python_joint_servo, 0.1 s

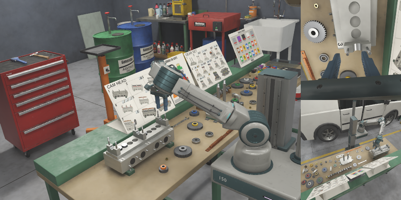R joints 57 57 -74 88 56 78 44, -23 -552 216, 0 0 -100, -2 -100 0, 42. Torso joints 568. Base. Camera 1066 459 906, -65 -65 -40, -68 73 -9
arm.servo_j([0.994, 1.002, -1.294, 1.544, 0.977, 1.358, 0.767])
arm.gripper.move(0.042)
torso.move(0.568)
base.move(0.000, 0.000, 0.000)

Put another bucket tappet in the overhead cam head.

arm.servo_j([0.996, 1.001, -1.293, 1.545, 0.977, 1.357, 0.765])
base.move(-0.031, 0.000, 0.000)
